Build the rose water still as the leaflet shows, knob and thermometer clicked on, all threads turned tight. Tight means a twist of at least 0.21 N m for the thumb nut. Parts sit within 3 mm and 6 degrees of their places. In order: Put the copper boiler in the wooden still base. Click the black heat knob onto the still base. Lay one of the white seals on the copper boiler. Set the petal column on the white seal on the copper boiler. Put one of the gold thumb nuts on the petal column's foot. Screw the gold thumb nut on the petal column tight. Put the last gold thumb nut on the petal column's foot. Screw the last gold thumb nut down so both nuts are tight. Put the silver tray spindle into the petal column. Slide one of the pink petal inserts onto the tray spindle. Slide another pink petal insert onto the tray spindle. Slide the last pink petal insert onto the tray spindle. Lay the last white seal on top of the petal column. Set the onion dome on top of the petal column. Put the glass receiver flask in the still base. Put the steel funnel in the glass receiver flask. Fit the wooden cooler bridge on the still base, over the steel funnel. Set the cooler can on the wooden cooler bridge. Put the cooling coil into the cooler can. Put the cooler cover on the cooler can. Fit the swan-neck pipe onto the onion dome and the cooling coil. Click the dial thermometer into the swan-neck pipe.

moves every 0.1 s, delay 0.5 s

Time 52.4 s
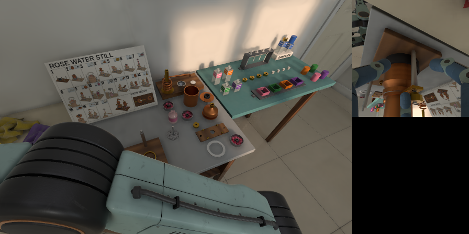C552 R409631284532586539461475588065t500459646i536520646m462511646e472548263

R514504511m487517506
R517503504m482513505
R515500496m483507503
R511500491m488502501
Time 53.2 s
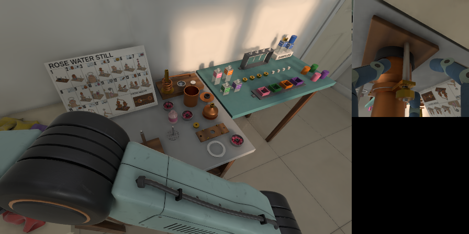C552 R412631290532586539460475588068t500459646i536520646m466528647e473547266

R487500493m511494498
R484500498m514496498
R485500505m512497499
R487501510m510502499
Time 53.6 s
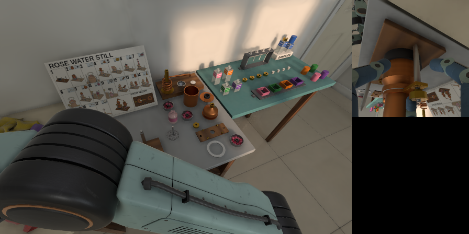C552 R413631285532587539460475588072t500459646i536520646m456524648e474545264

R493501514m506505500
R498502516m503508501
R504502516m498510502
R510502513m494513503
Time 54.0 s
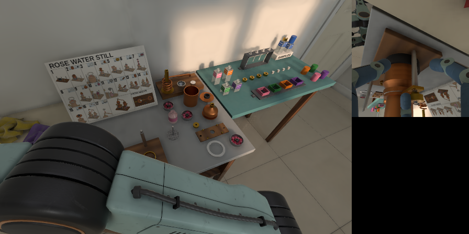C552 R408631284532587539461475589064t500459646i536520646m464512645e471549263

R514501508m489511504
R515501503m488509503
R514500497m489505502
R511500491m491501501
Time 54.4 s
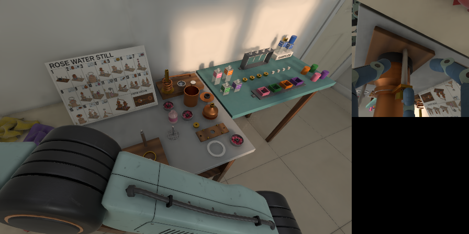C552 R407631289532586539460475588057t500459646i536520646m477516643e470551265

R505500488m495498501
R501500486m498495500
R495500486m502492500
R491500489m505491499
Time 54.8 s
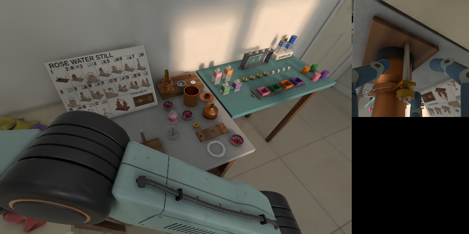C552 R412631290532586539460475588068t500459646i536520646m467530647e474546266

R487500493m509489499
R484500498m513492498
R484500504m515493498
R487500510m516501498
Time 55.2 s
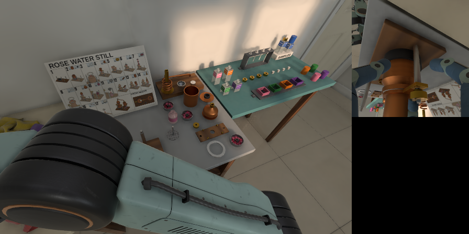C552 R413631285532587539460475588074t500459646i536520646m456530648e475544265

R492501514m517506499
R496502517m513512500
R503503517m506514502
R509504514m497511503
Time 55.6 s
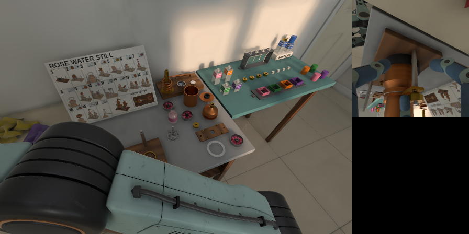C552 R408631284532586539461475589070t500459646i536520646m454511646e471549263

R513502509m492509504
R515501503m489508504
R514500497m487503503
R512500492m487499502
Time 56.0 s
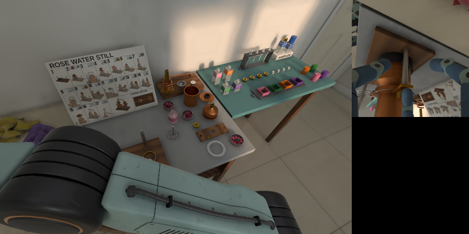C552 R407631289532586539461475588057t500459646i536520646m477515643e470551265

R507500488m490495501
R502500485m494492500
R495499486m499491499
R490499488m504491499
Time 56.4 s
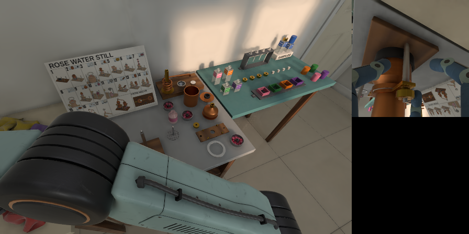C552 R411631290532586539460475588065t500459646i536520646m473529646e473547266

R487500493m508493498
R485500498m511495498
R485500504m513498498
R487501510m514503499
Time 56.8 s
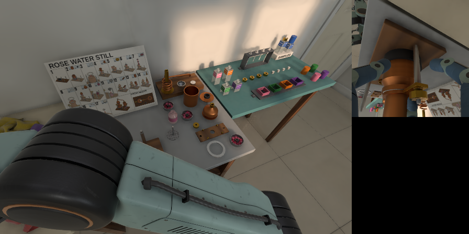C552 R414631286532587539460475588073t500459646i536520646m456527648e475544265

R492502515m515508500
R497502517m510512501
R503502517m503513503
R509503514m496512503
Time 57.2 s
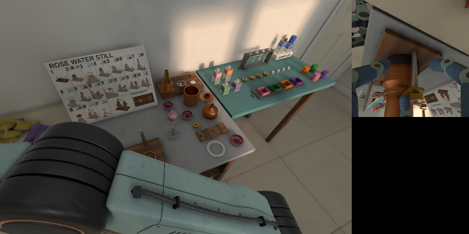C552 R409631283532586539461475589070t500459646i536520646m455513646e471548263

R514502510m491508504
R516501507m487506504
R512501506m480505505
R506501503m481501503
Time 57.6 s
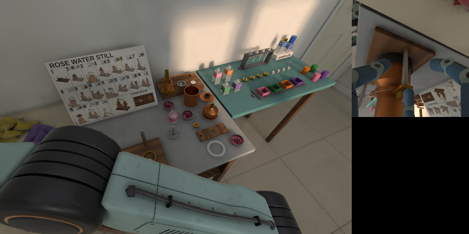C552 R406631288532586539461475588058t500459646i536520646m475514643e470551264

Rm492497500
Rm500496499
Rm503495499
hold
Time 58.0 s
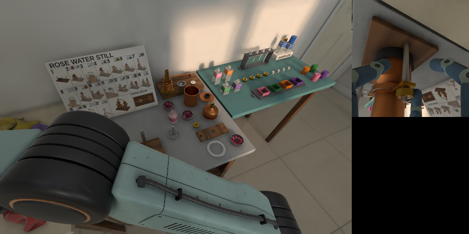C552 R412631292532586539460475588066t500459646i536520646m469526647e473546267

R500500499m502498500
R501500497
R502500495
R502500494
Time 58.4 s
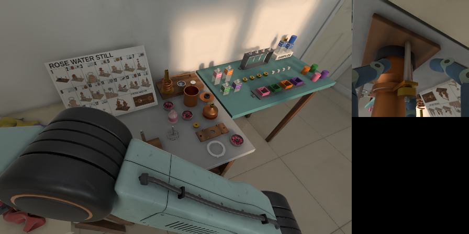C552 R412632292532587539460475588068t500459646i536520646m463522647e474546267

R502500493
R502500493m502495499
R502500493m504493499
R501499493
R499499492m506492498
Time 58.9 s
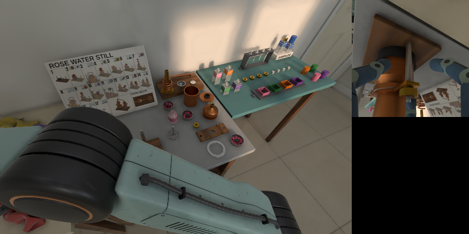C552 R412631290532587539460475588068t500459646i536520646m463524647e474545266

R499500492m508493498
R498500493m510494498
R496500494m511496498
R495500495
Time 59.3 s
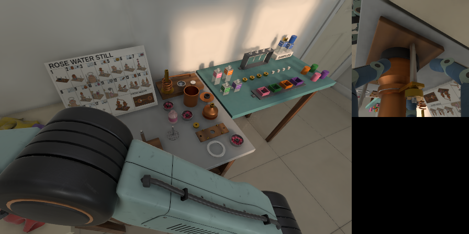C552 R413632288532587539460475588070t500459646i536520646m460524647e475545265

R495500495m510498498
R494500496
R493500498
R493500500m504504500
